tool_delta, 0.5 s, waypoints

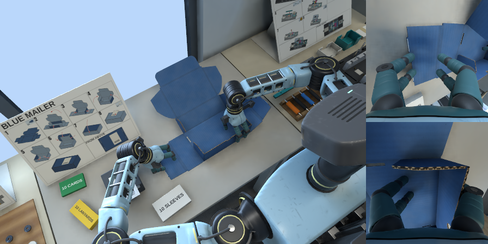R 156 948 530, 10 98 -14, 50 -17 -85, 67, tips 19 -43 130, 19 41 131, -19 42 131, -19 -37 131. L -128 941 406, 40 88 25, 75 -47 47, 42, tips 19 27 131, 19 -31 131, -19 -31 131, -19 28 131. Base. Camera 1752, -5 85 52, 100 6 0

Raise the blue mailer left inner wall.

R500500509496499500499t500500501i500498500m500497500r500496500 L501554471499500500489t500500500i500506499m500506499r500500500 B500500500
